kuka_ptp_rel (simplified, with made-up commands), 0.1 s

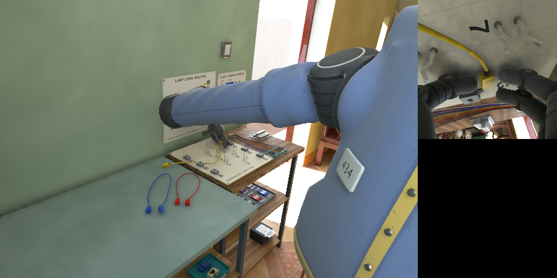R joints 64 43 105 64 58 -4 -129, 169 -1183 25, -35 -36 -86, 47 -87 17, 26, tips 0 -25 159, 15 23 160, -15 23 160. Torso joints 742. Base. Camera 399 287 684, -10 -91 -40, -100 9 5

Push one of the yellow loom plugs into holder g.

PTP_REL {A1 -0.16, A2 0.03, A3 0.18, A4 -0.23, A5 -0.11, A6 0.04, A7 0.17}
GRIP(25.7)
